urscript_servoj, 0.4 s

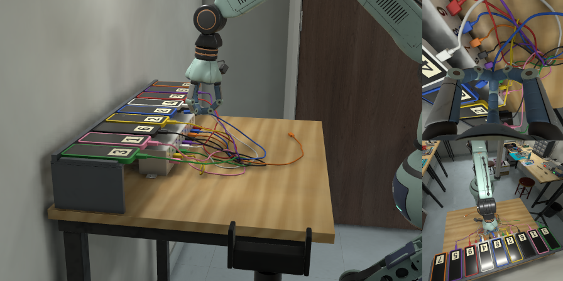R joints 4 28 84 3 52 -129, 564 -39 108, 11 1 -99, -54 84 -5, 0, tips 0 -7 132, 7 5 132, -5 5 133. Torso joints 198. Base. Camera 321 1302 474, 15 -94 -31, -99 -16 1
servoj([0.0771, 0.4925, 1.4606, 0.0462, 0.8993, -2.2495])
rq_move(255)
set_thumb([0.000, -0.007, 0.132])
set_index([0.007, 0.005, 0.132])
set_middle([-0.005, 0.005, 0.133])
set_torso([0.198])
set_base([0.000, 0.000, 0.0000])

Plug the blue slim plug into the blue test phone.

servoj([0.0894, 0.5194, 1.4145, 0.0879, 0.9409, -2.2986])
rq_move(237)
set_thumb([0.000, 0.009, 0.119])
set_index([-0.012, -0.007, 0.113])
set_middle([0.015, -0.009, 0.112])
